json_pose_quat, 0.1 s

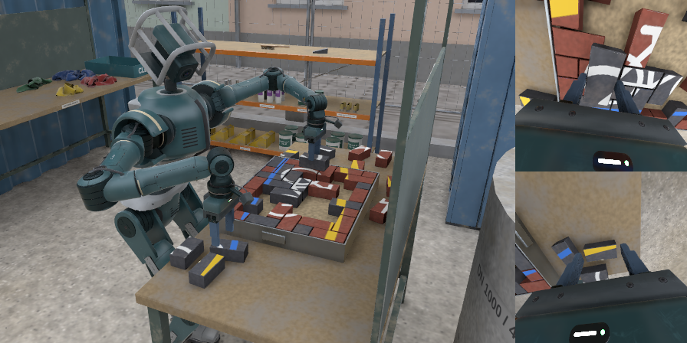R 408 -360 170, -1 0 -100, 0 -100 0, 68. L 447 323 148, 0 0 -100, -7 -100 0, 52. Base. Camera 907 -1246 811, -37 83 -41, 91 41 0
{"right": {"position": [0.408, -0.360, 0.170], "rotation": [0.002, 1.000, -0.001, -0.003], "gripper": 0.068}, "left": {"position": [0.447, 0.323, 0.148], "rotation": [0.002, -0.999, 0.034, 0.000], "gripper": 0.052}, "base": [0.000, 0.000, 0.000]}

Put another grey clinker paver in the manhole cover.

{"right": {"position": [0.407, -0.360, 0.170], "rotation": [0.001, 1.000, -0.002, -0.002]}, "left": {"position": [0.462, 0.298, 0.135], "rotation": [0.002, -1.000, 0.005, -0.004], "gripper": 0.041}}
